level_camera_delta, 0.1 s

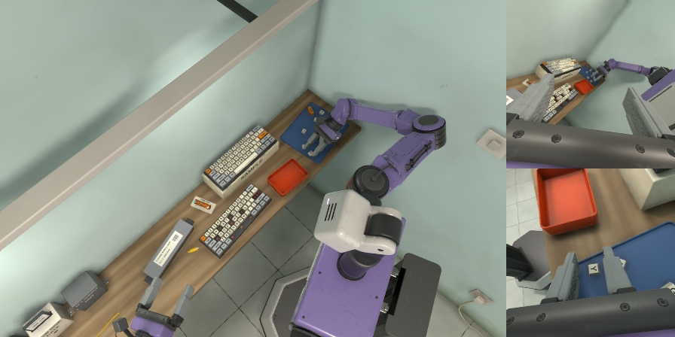R 196 1332 747, -57 71 -41, -58 0 81, 34. L -227 991 166, 34 14 93, 88 -41 -26, 94. Base. Camera 1376, -2 89 45, 100 3 0

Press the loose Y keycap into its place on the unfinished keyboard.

R500502501 L500500500 B500500500
